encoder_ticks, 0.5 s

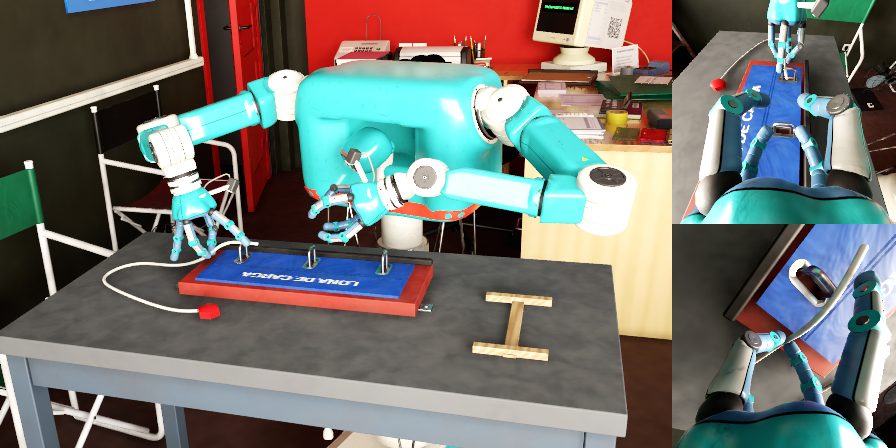R joints 68 46 -52 93 89 -90 43, 487 -154 44, -6 26 -97, 97 24 0, 2, tips 0 -7 122, 85 0 116, 0 8 122, -83 0 119. L joints 50 61 -52 134 -122 31 -26, 403 59 117, 35 -85 -39, -55 -53 65, 44, tips 0 29 123, 29 0 123, 0 -29 123, -28 0 123. Torso joints 385. Base. Camera 1443 812 578, -77 -54 -34, -56 83 -4
2825,2572,1451,3108,3066,1024,2543,2,0,-7,122,85,0,116,0,8,122,-83,0,119,2616,2746,1462,3571,660,2406,1753,44,0,29,123,29,0,123,0,-29,123,-28,0,123,385,0,0,2048

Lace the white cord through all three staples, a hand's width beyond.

2839,2604,1454,3113,3070,991,2555,0,0,-2,119,78,0,120,0,0,118,-85,0,117,2617,2746,1462,3571,660,2406,1754,44,0,28,123,29,0,123,0,-29,123,-29,0,123,385,0,0,2048
